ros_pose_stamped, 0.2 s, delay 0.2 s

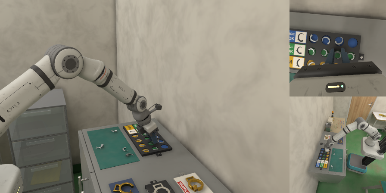R 697 361 28, 39 16 -91, 36 -93 -1, 22. Base. Camera 449 -590 599, 20 92 -34, 98 -20 2
pose: {position: {x: 0.6973, y: 0.3612, z: 0.0278}, orientation: {x: -0.960, y: -0.180, z: -0.208, w: 0.042}}
gripper: {position: 0.0216}
base: {forward: 0.0000, left: 0.0000, turn_left: 0.000}

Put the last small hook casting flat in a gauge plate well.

pose: {position: {x: 0.6969, y: 0.3615, z: 0.0239}, orientation: {x: -0.960, y: -0.180, z: -0.209, w: 0.042}}
gripper: {position: 0.0366}
